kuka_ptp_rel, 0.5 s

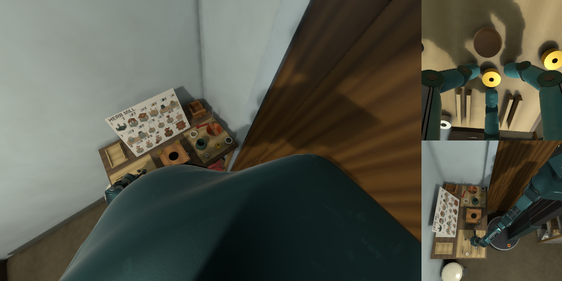R joints -45 19 57 -40 -64 -100, 426 251 826, 0 0 -100, -93 36 0, 37, tips 0 -27 152, 23 14 152, -23 13 152. Torso joints 828. Base. Camera 83 -34 1702, 38 -25 -89, -55 -84 0

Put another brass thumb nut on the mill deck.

PTP_REL {A1 0.00, A2 0.16, A3 -0.49, A4 -0.10, A5 0.26, A6 0.24}
GRIP(20.0)
SET_thumb({thumb_x 0.0, thumb_y 7.7, thumb_z 0.1})
SET_index({index_x -5.7, index_y -2.8, index_z 0.2})
SET_middle({middle_x 6.1, middle_y -3.8, middle_z 0.2})
